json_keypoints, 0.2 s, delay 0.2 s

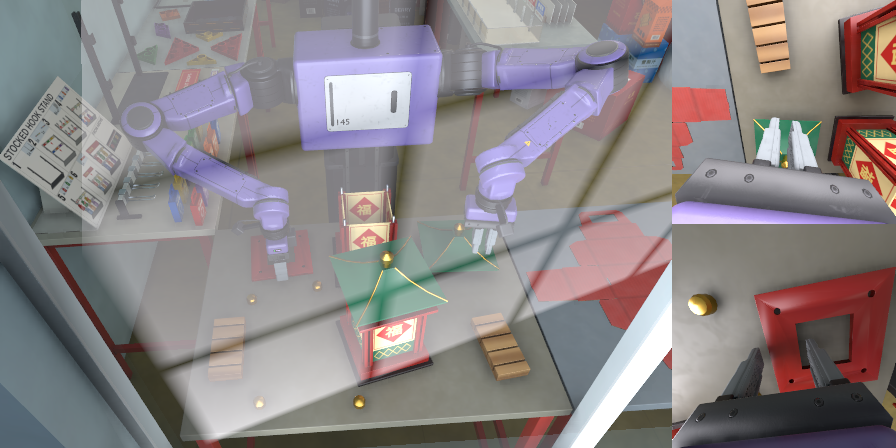R 331 -234 24, 0 0 -100, -99 -10 0, 60. L 446 219 182, 0 0 -100, -18 -98 0, 16. Base. Camera 1175 -92 971, -72 0 -69, 4 100 -4
{"right": {"points": [331.2, -233.4, 143.6, 370.7, -229.7, 23.4, 290.6, -237.9, 23.8]}, "left": {"points": [445.0, 218.7, 301.9, 442.3, 201.4, 181.9, 448.8, 236.5, 181.9]}, "base": [0.0, 0.0, 0.000]}

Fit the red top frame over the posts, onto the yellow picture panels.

{"right": {"points": [330.4, -233.7, 132.3, 350.8, -231.3, 12.4, 310.5, -235.4, 12.3]}, "left": {"points": [444.9, 219.0, 302.0, 442.2, 201.6, 181.9, 448.6, 236.7, 182.0]}, "base": [0.2, 0.0, 0.000]}
